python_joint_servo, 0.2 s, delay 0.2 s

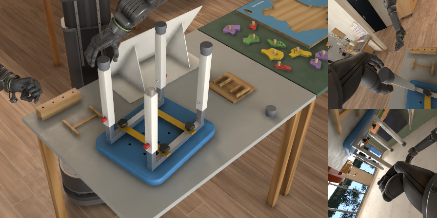R joints 26 68 -89 101 -124 -58 94, 413 -231 179, 99 14 -2, -12 96 27, 0, tips 18 37 67, 15 40 105, 5 37 63, -8 34 56, -18 33 50. L joints 105 28 -107 88 -49 53 130, 509 5 381, 0 -1 -100, 9 100 -1, 56, tips 13 -5 104, 19 -73 105, 3 -74 105, -11 -73 102, -23 -73 92. Torso joints 791. Base. Camera 1681 -83 1203, -73 17 -66, 22 98 1
right.servo_j([0.454, 1.188, -1.560, 1.764, -2.162, -1.004, 1.641])
right.gripper.move(0.000)
right.move_thumb(0.018, 0.037, 0.067)
right.move_index(0.015, 0.040, 0.105)
right.move_middle(0.005, 0.037, 0.063)
right.move_ring(-0.008, 0.034, 0.056)
right.move_little(-0.018, 0.033, 0.050)
left.servo_j([1.830, 0.492, -1.862, 1.540, -0.849, 0.929, 2.277])
left.gripper.move(0.056)
left.move_thumb(0.013, -0.005, 0.104)
left.move_index(0.019, -0.073, 0.105)
left.move_middle(0.003, -0.074, 0.105)
left.move_ring(-0.011, -0.073, 0.102)
left.move_little(-0.023, -0.073, 0.092)
torso.move(0.791)
base.move(0.000, 0.000, 0.000)

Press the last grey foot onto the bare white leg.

right.move_thumb(0.017, 0.037, 0.068)
right.move_middle(0.005, 0.036, 0.063)
right.move_ring(-0.008, 0.033, 0.056)
left.servo_j([1.864, 0.501, -1.844, 1.536, -0.830, 0.968, 2.286])
left.gripper.move(0.068)
left.move_thumb(0.013, 0.002, 0.104)
left.move_index(0.017, -0.081, 0.105)
left.move_middle(0.003, -0.081, 0.105)
left.move_ring(-0.010, -0.081, 0.102)
left.move_little(-0.023, -0.082, 0.089)
base.move(0.000, 0.000, -0.001)
